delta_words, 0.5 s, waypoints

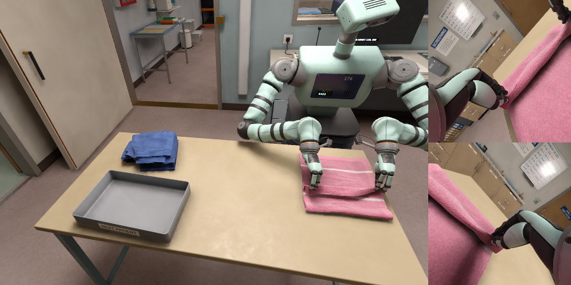R 306 607 536, -3 96 -28, -12 -29 -95, 0, tips 12 32 105, 18 43 106, 3 45 106. L 515 603 519, -7 96 -28, 25 29 92, 0, tips 13 -30 104, 18 -42 105, 3 -43 106. Base. Camera 653, -3 60 80, 100 5 0

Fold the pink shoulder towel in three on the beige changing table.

R right 3 down 8 away 9 tipaway 0t508545469i497471481m501483489 L right 3 down 11 away 13 tipaway 0 close 1t507459473i495530480m502515490 B500499500
